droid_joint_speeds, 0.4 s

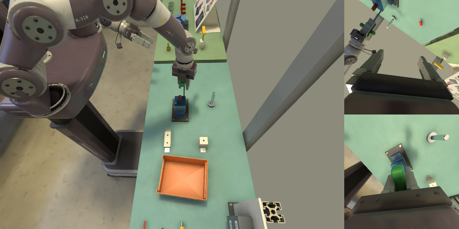R joints -28 49 25 67 0 39 135, 483 37 1025, -1 0 -100, 96 -29 0, 24. L joints 68 21 63 120 -73 -69 2, 307 265 1098, 87 -24 -43, 4 91 -42, 94. Torso joints 903. Base. Camera 479 -482 1602, -7 53 -85, 100 4 -6

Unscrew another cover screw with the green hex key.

[0.00, 0.04, 0.01, -0.02, -0.01, -0.03, 0.56, 1.00, 0.00, 0.00, 0.00, 0.00, 0.00, 0.00, 0.00, 0.00, 0.000, 0.000, 0.000, 0.000]
